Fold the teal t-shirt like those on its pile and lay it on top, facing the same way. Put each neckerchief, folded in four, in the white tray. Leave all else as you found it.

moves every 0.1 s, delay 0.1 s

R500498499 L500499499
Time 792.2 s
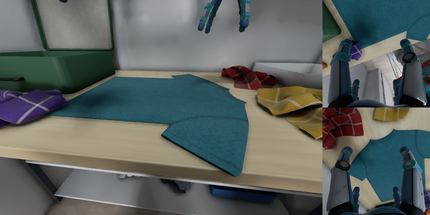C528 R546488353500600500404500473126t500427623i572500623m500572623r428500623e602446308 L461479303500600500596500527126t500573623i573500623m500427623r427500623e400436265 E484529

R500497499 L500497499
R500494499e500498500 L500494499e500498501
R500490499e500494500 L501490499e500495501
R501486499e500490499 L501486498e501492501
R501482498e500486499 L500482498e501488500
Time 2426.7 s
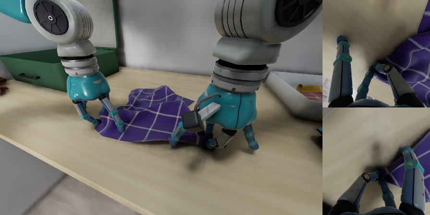C534 R526547288500600500508501600000t500502622i575500622m500508627r417500619e587454291 L460549310499600498549502587000t500500622i582500619m500493623r425500622e399460297 E504534

R500489501 L500487500501498500500
R499487501500499500500 L501484499501498500500
R499487502500498500500 L501483499501498500500
R499487502e499490498 L500484500500498500500
R500488501500499500500 L500486500500498500500
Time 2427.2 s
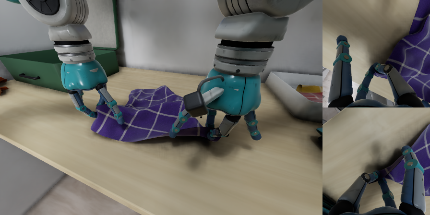C534 R525542289500600499505501600000t500502622i575500622m500508627r417500619e588451290 L461543310499600500546500589000t500500622i582500619m500493624r425500622e398456296 E504534

R500490501 L500488500
R500493500500499500500 L500492499
L500495499500499500500
hold
hold
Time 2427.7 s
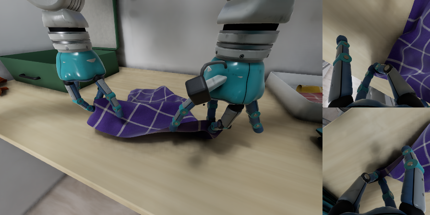C534 R525538289500600500504500600000t500502622i575500622m500508627r417500619e588448289 L461539310500600500544500590000t500500622i582500619m500493624r425500622e397453295 E504534

R500499500
hold
hold
hold
R500494502 L500495501
R501489506501500500500 L500491504501499499500
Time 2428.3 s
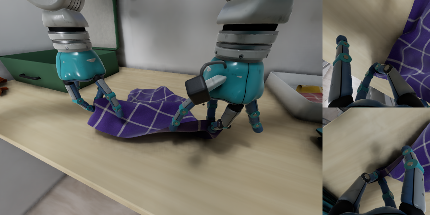C534 R525538290500600499504501600000t500502622i575500622m500508627r417500619e588448289 L461539310499600500544500590000t500500622i583500619m500493624r425500622e397453295 E504534

R501485510 L501487507502498499500
R501481513502500500500 L501484508502498500500
R502478516502500500500 L501481510502498500500
R503476518502500499500 L501480512502497500500
R502475519502500499500 L500479513502497500500
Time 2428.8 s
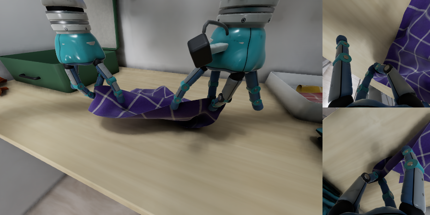C534 R526529297500600502504498600000t500502622i575500622m500508627r417500619e590443287 L461531315500600503541497591000t500500622i583500619m500493624r425500622e397450294 E504534

R502475519503500500500 L500479513502497499500
R502476519 L501479513502497499500
R502476519502500500500 L501479513503497500500
R502475519503500500500 L500479514503497500500
R502475519503500500500e499489495 L500479514502497500500
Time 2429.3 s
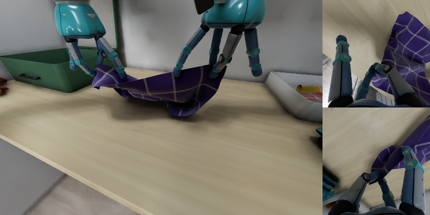C534 R527516308500600507504493600000t500502622i575500622m500508627r417500619e592438284 L461520323501600508536493593000t500500622i583500619m500493624r425500622e397445293 E504534

R502476520502500499500 L501479514502497500500e504490498
R502477520502500499500 L501479514503497499500t500475478
R502476520504500500500 L501478515504497499500
R502476520505500501500 L500478516504497499500
R502476520506500500500 L500478516505498499500
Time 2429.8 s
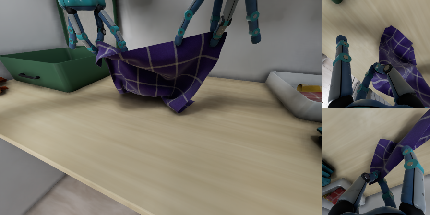C534 R529503320501599512504488599000t500502622i575500622m500508627r417500619e592433282 L462508332501599513530487595000t500500622i583500619m500493624r425500622e398440292 E504534

R501476520506500500500 L501478516506498499500
R501476520505500500500 L500477516505497500500
R502476520505501501500 L500478516505497500500
R502477521506501501500 L501478517505498499500
R501478521506500500500 L500478518505498499500
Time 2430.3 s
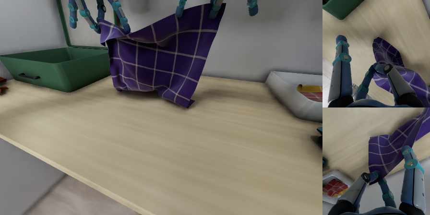C534 R530491332500598522505478597000t500502622i575500622m500508627r417500619e591430281 L462497342502597522525478594000t500500622i583500619m500492624r425500622e400436291 E504534

R501479521505500500500 L500480518505498499500
R501479522505501500500e492495500 L500481518506498499500
R502480523506501501500e492495500 L501482520506498499500
R501482523507500501500e493497500 L500483520506498499500
R501484524507500501500 L500484520506498499500
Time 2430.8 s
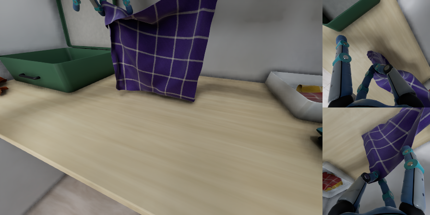C534 R531480345499595532506469595000t500502622i575500622m500508627r417500619e587428281 L462487353503595532521468592000t500499622i583500619m500492624r425500622e403434292 E504534

R502483525508500501500 L500484521507499499500
R502484525508500501500 L500486522507499499500
R501485525507501501500 L501486522507499499500
R501487524507501501500 L501488521507499499500
R501488522507500501500 L500489519506499499500
